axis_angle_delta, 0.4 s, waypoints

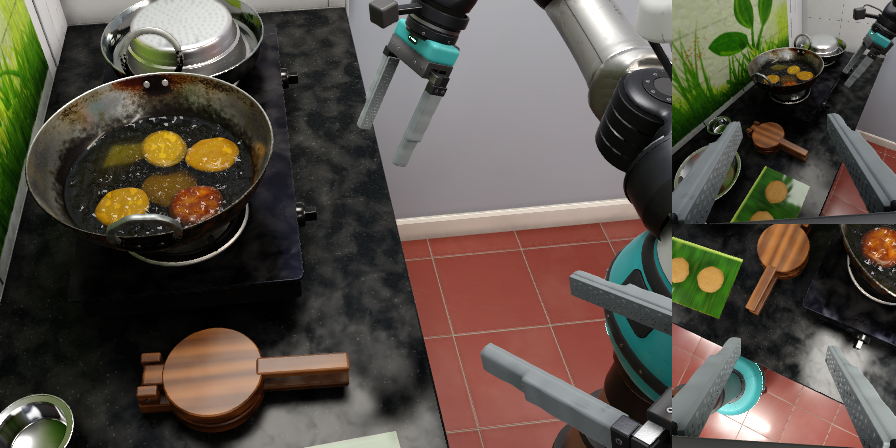R 308 -267 329, 39 25 -89, 34 -93 -11, 80. L 275 143 520, 50 -77 -39, -84 -55 1, 80. Camera 444 385 915, -8 -66 -75, -99 12 0

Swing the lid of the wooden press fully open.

right position: 5.8 6.3 -13.4; rotation: -0.58 0.18 -0.80 19.5
left position: 0.0 0.0 0.0
